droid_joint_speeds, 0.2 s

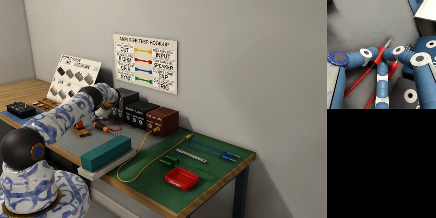R joints -35 79 32 38 16 42 -15, 492 637 17, -12 74 -66, 80 46 37, 10, tips 0 -14 145, 9 6 144, -12 9 146. Torso joints 532. Base. Camera -19 -836 631, 50 79 -35, 84 -54 -1

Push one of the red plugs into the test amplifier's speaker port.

[0.02, -0.06, 0.00, 0.07, 0.00, -0.02, 0.01, 1.00, 0.000, 0.000, 0.000, 0.000, 0.000, 0.000, 0.000, 0.000, 0.000, 0.000, 0.000, 0.000, 0.00]
